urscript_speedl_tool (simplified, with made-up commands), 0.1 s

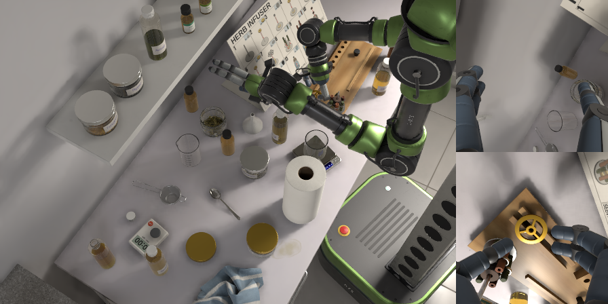R 224 1541 1096, 0 100 0, -38 0 92, 46, tips 0 -32 129, 12 31 131, -12 32 130. L -53 1283 969, -73 36 59, 50 86 10, 126, tips 0 75 145, 12 -74 147, -12 -74 147. Base. Camera 1588, -4 87 49, 100 5 0

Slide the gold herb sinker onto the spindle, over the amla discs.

right: speedl(in_tool([0.004, -0.002, 0.068, 0.00, 0.00, 0.00]), a=5)
right: rq_move(161)
right: set_thumb([0.000, 0.000, 0.000])
right: set_index([0.000, 0.000, 0.000])
right: set_middle([0.000, 0.000, 0.000])
left: speedl(in_tool([0.000, 0.000, 0.000, 0.00, 0.00, 0.00]), a=5)
left: rq_move(0)
left: set_thumb([0.000, 0.000, 0.000])
left: set_index([0.000, 0.000, 0.000])
left: set_middle([0.000, 0.000, 0.000])
set_base([0.000, 0.000, 0.00])
